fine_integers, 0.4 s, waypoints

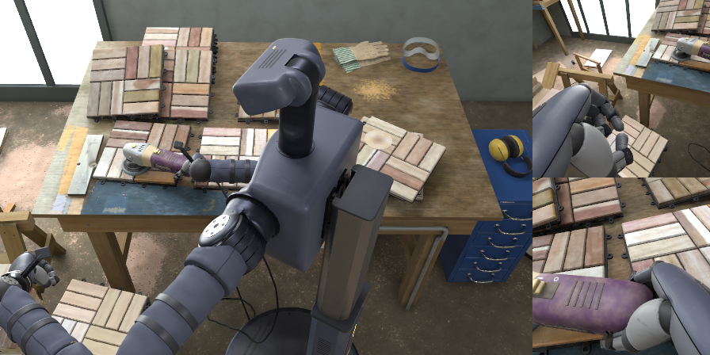R 555 -211 70, 66 13 -74, 3 -99 -14, 39, tips 14 11 127, 20 72 125, 3 58 126, -12 58 122, -28 60 109. L 471 380 323, -16 -44 -88, -94 34 0, 0, tips 18 -37 106, 19 -56 108, 6 -44 74, -10 -40 66, -21 -39 60. Base. Camera -261 698 1380, 32 -58 -75, -88 -48 1
55489,-21081,7029,-28014,310,-10617,3875,1389,1146,12704,2013,7225,12538,342,5817,12604,-1223,5818,12195,-2775,6039,10936,47132,37958,32311,15592,-22242,3917,0,1787,-3742,10623,1858,-5617,10767,632,-4385,7443,-961,-4010,6592,-2092,-3885,5953,0,0,0

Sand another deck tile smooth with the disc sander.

63224,-19731,7430,-27782,-506,-10879,2397,1723,3447,12596,2013,5260,11936,468,4582,12023,-1221,5814,12196,-2801,6058,10937,47075,38041,32292,15581,-22235,3930,0,1770,-3745,10663,1872,-5617,10741,623,-4377,7472,-969,-3957,6599,-2070,-3883,5962,5,-1,0
